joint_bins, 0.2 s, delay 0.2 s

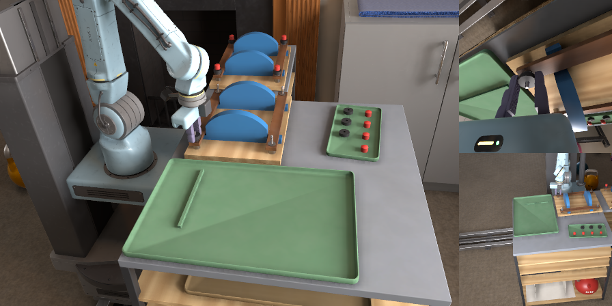R joints 12 -3 -4 139 -14 51 -18, 317 -76 60, 0 0 -100, 20 98 0, 25. Torso joints 239. Base. Camera 638 -971 654, -21 79 -58, 98 21 -6

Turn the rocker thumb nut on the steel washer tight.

131 130 129 126 128 128 203 0 128 128 128 128
